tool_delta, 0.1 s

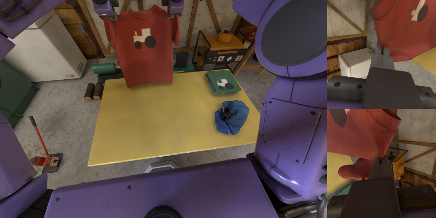R 30 179 595, -9 69 72, -9 -73 68, 4. L -207 176 565, -9 69 72, 9 73 -68, 4. Base. Head -8 58. Camera 573, 0 85 53, 100 0 0

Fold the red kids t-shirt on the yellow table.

R494534496484500500502 L506466496516500500496
